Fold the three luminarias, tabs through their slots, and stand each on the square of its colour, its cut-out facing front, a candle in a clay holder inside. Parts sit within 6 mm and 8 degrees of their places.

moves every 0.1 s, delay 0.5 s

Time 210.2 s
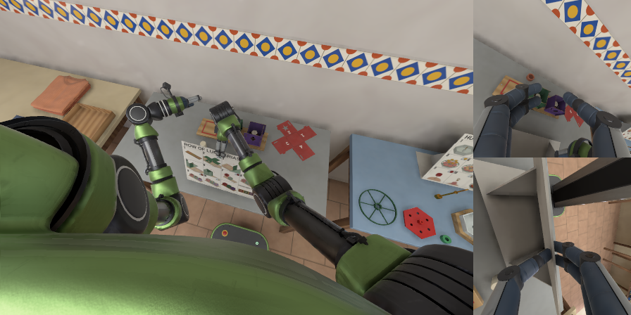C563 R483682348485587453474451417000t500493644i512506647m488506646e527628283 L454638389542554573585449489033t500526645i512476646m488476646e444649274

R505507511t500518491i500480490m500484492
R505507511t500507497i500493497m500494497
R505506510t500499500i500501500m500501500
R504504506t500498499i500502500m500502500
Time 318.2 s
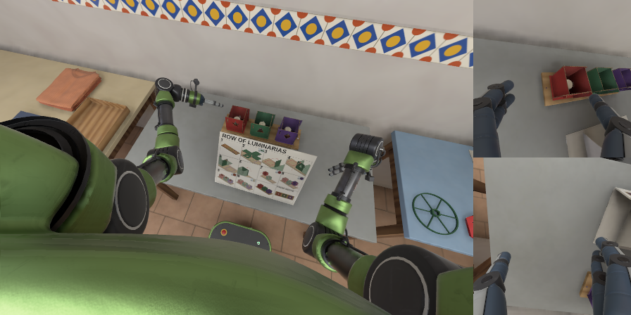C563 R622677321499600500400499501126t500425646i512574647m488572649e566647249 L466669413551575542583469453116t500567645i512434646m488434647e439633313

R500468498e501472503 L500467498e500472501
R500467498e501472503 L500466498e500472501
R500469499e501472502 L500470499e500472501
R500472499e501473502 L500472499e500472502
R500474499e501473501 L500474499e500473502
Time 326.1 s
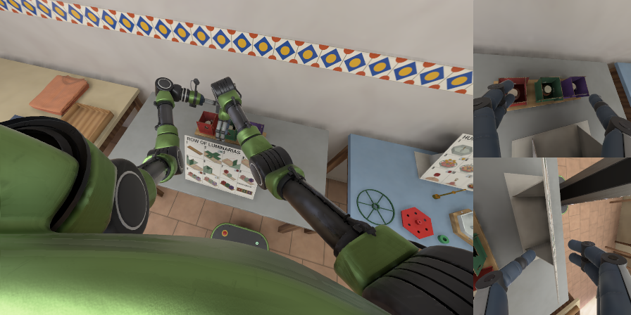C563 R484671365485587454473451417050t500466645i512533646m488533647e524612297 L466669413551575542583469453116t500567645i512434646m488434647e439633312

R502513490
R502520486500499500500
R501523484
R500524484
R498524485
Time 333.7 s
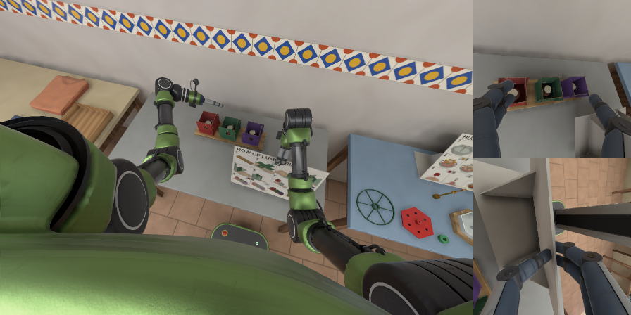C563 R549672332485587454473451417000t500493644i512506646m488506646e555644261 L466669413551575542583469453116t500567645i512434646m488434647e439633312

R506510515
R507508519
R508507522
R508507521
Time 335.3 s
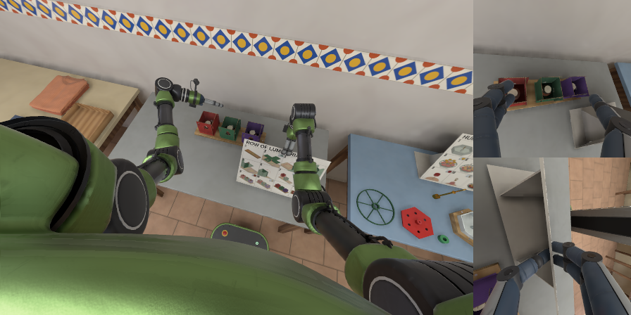C563 R559685351485587453474451417000t500492644i512506645m488506646e558637276 L466669413551575542583469453116t500567645i512434646m488434647e439633312

Rt500487501i500513500m500514500
Rt500483501i500521500m500522499
Ri500522499m500522498
Ri500510500m500510499
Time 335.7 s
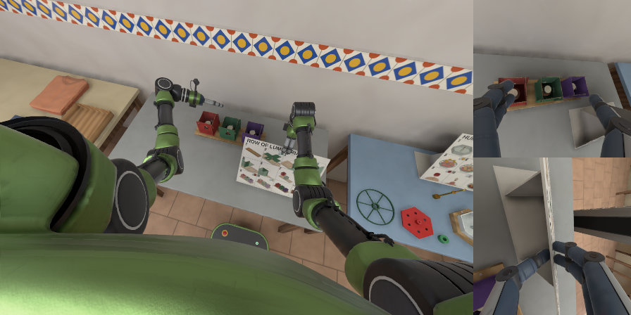C563 R560687354485587453474451417001t500490644i512509646m488509647e559636279 L466669413551575542583469453116t500567645i512434646m488434647e439633312

R500497499i500501500m500501500
R501491502
R502483505m500497501
R504474509t500499500
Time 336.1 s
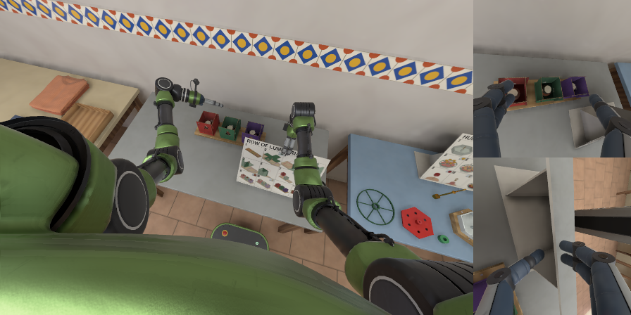C563 R560687354485587454473451417036t500474645i512527646m488528646e558636278 L466669413551575542583469453116t500567645i512434646m488434647e439633312

R505468510
R504466508
R502466503
R499467491
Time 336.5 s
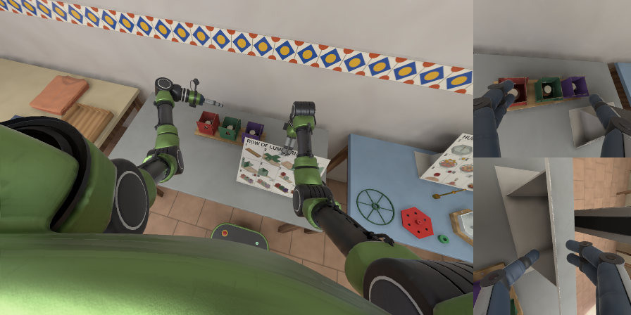C563 R560686355485587454473451417040t500472645i512529646m488529646e558636279 L466669413551575542583469453116t500567645i512434646m488434647e439633312

R496468479
R492472466
R490475461
R491481464
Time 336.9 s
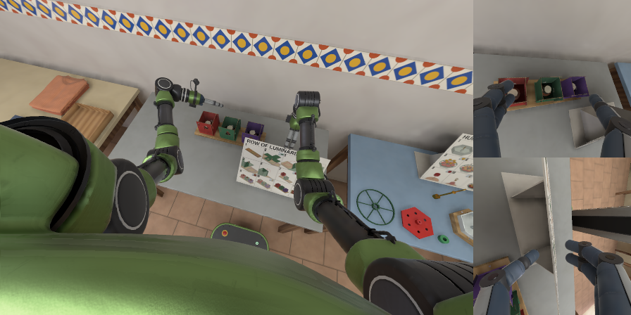C563 R561676358485587454473452417040t500471645i512528646m488528647e559633283 L466669413551575542583469453116t500567645i512434646m488434647e439633312

R493485472
R497492483
R499496492
hold
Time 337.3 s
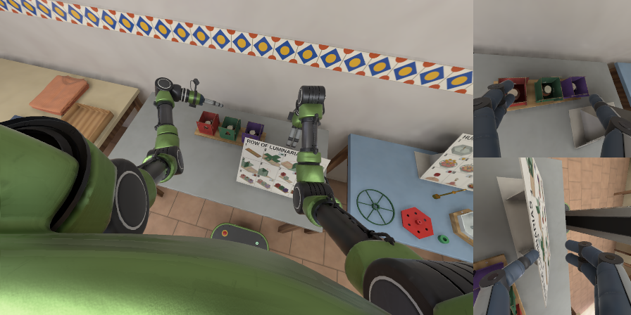C563 R560666351486588454473452416040t500471645i512528646m488528647e558635280 L466669413551575542583469453116t500567645i512434646m488434647e439633312

hold
hold
hold
hold
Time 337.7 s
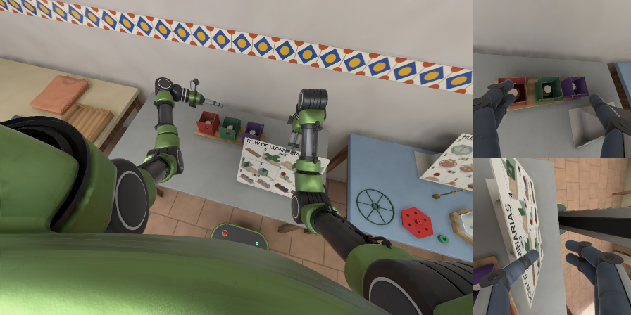C563 R557661343486588454473452417040t500471645i512528646m488528647e557638274 L466669413551575542583469453116t500567645i512434646m488434647e439633313

hold
hold
hold
hold
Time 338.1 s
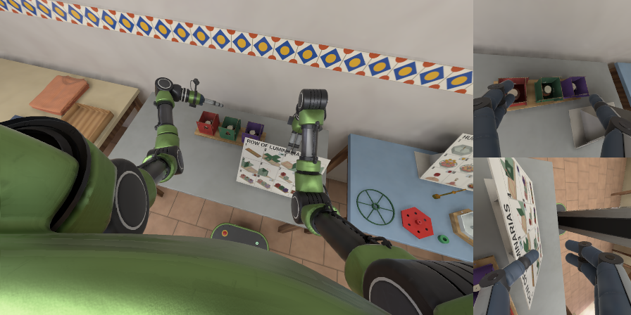C563 R557661342485587454473451417040t500471645i512528646m488528647e557638274 L466669413551575542583469453116t500567645i512434646m488434647e439633312

hold
hold
hold
hold
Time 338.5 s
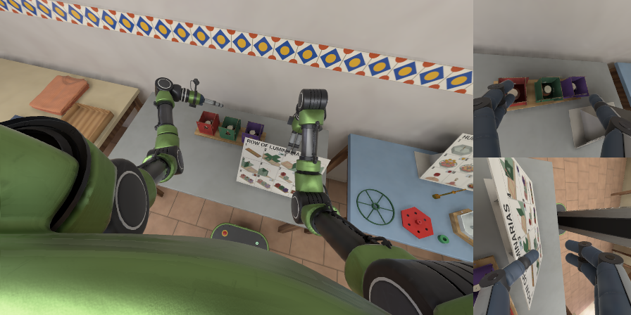C563 R557661343485587454473451417040t500471645i512528646m488528647e557638274 L466669413551575542583469453116t500567645i512434646m488434647e439633312

hold
hold
hold
hold
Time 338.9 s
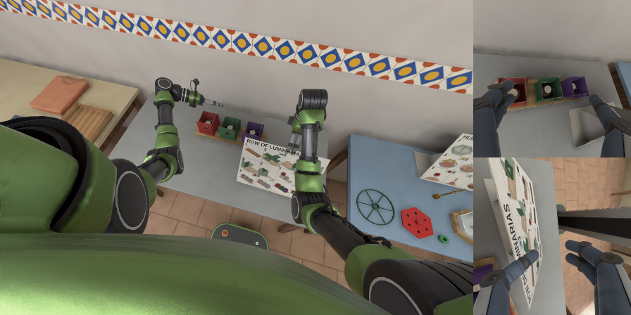C563 R557661343485587454473451417040t500471645i512528646m488528647e557638274 L466669413551575542583469453116t500567645i512434646m488434647e439633312

done
